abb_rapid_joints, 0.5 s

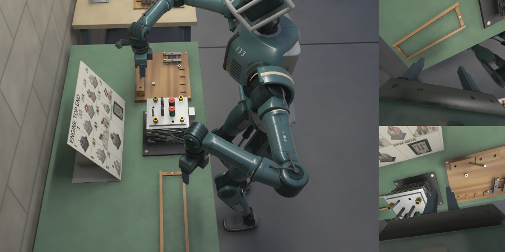R joints 89 30 -86 93 89 -93 63, 481 -105 200, 0 0 -100, 0 -100 0, 21. L joints 122 97 -114 128 -88 98 -9, 300 395 211, 0 -1 -100, -66 -75 1, 82. Torso joints 439. Base. Camera 367 1119 1382, -4 -62 -79, -100 6 1
T_ROB_R: MoveAbsJ [88.7,29.6,-85.8,93.3,89.0,-93.5,63.4], vmax, fine, tool0;
T_ROB_R: g_MoveTo 20.8;
T_ROB_L: MoveAbsJ [121.6,96.9,-114.1,128.2,-87.9,97.7,-8.8], vmax, fine, tool0;
T_ROB_L: g_MoveTo 81.9;
Set_torso [439.1];
Set_base [0.0,0.0,0.0];

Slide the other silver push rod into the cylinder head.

T_ROB_R: MoveAbsJ [86.9,42.6,-86.8,91.6,87.4,-91.4,49.3], vmax, fine, tool0;
T_ROB_L: MoveAbsJ [121.7,96.9,-113.9,128.2,-87.7,97.9,-8.8], vmax, fine, tool0;
Set_torso [437.9];
